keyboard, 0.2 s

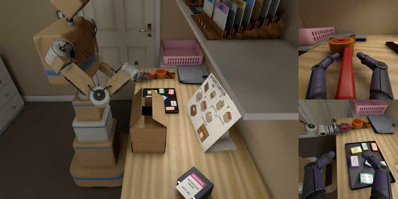R -75 648 1116, 14 62 78, 98 -1 -18, 70, tips 0 -44 146, 0 43 147. L -9 836 1478, 98 5 18, 18 -1 -98, 44, tips 0 31 146, 0 -30 146. Base. Camera 872, -1 60 80, 100 2 0

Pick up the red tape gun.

R> x1 L> w2
